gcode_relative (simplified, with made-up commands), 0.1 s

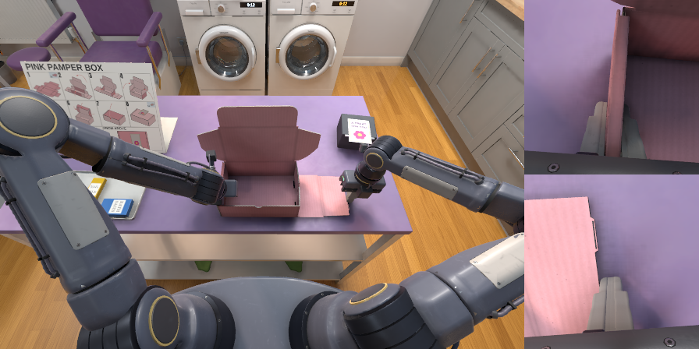R 425 -279 17, 0 6 -100, -2 -100 -6, 0. L 450 121 24, 49 -3 -87, -2 -100 3, 9. Base. Head 0 55. Camera 45 -1 692, 57 0 -82, 0 -100 0

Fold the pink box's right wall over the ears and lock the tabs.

T1 G91 G1 X0.0 Y0.8 Z-0.1 A0.5 B0.0 C0.0 S0.1
T2 G91 G1 X0.0 Y0.0 Z0.0 A0.0 B0.0 C0.0 S0.0
